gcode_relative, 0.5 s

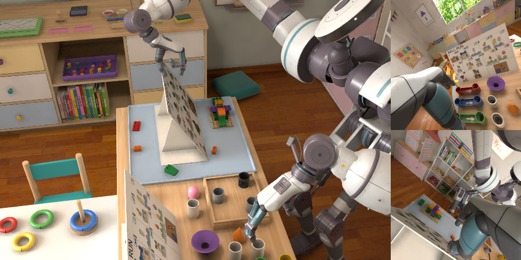R 537 -473 317, 5 14 -99, -92 39 1, 27, tips 22 25 153, 22 91 154, 9 54 93. L 661 299 273, 0 0 -100, -100 0 0, 119, tips 22 14 152, 30 -130 154, 6 -130 154. Camera 1243 889 1255, -39 -67 -63, -85 52 -2

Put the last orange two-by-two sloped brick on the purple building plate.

T1 G91 G1 X110.5 Y3.2 Z-13.8 A7.9 B-3.5 C-1.1 S27.1
